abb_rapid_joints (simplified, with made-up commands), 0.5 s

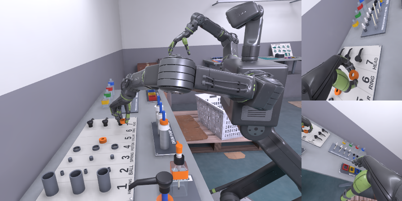R joints 21 118 23 113 117 -84 31, 329 -345 334, 0 0 -100, 100 0 0, 96, tips 15 -12 123, 21 106 124, 4 106 125, -13 107 122, -28 104 102. L joints 110 32 -116 91 85 -43 36, 576 90 61, 0 1 -100, -87 48 0, 27, tips 15 -26 124, 24 -69 125, 6 -68 125, -10 -40 61, -21 -39 55. Torso joints 341. Base. Camera 281 833 413, 20 -93 -31, -98 -19 -4
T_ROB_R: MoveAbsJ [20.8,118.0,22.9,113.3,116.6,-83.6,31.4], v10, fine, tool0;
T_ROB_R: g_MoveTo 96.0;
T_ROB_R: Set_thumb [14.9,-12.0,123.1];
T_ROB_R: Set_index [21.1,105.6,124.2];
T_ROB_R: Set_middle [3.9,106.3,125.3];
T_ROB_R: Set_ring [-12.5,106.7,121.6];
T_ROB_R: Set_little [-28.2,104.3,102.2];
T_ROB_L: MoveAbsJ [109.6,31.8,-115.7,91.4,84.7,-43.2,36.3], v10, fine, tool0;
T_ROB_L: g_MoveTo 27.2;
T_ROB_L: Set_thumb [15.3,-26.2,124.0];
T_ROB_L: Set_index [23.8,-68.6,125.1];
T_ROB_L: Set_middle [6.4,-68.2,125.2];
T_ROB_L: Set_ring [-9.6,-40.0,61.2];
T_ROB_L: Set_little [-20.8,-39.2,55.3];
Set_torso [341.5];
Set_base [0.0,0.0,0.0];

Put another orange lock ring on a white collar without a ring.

T_ROB_R: MoveAbsJ [20.7,118.1,23.0,113.2,116.6,-83.6,31.3], v10, fine, tool0;
T_ROB_L: MoveAbsJ [124.6,41.6,-113.5,112.7,88.2,-53.0,45.3], v300, fine, tool0;
T_ROB_L: g_MoveTo 11.8;
T_ROB_L: Set_thumb [15.3,-37.1,122.0];
T_ROB_L: Set_index [22.9,-63.5,124.1];
T_ROB_L: Set_middle [6.5,-62.0,123.4];
T_ROB_L: Set_ring [-9.6,-40.9,57.4];
T_ROB_L: Set_little [-21.1,-40.5,51.9];
